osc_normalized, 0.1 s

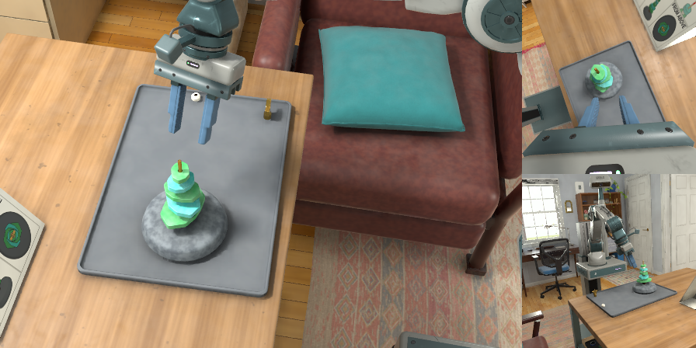R 701 -64 1042, 9 36 -93, 97 -25 0, 36. Camera 526 542 1747, 7 -61 -79, -98 -17 4

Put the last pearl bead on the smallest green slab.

[0.015, -0.116, -0.050, 0.005, -0.008, -0.111, 0.34]
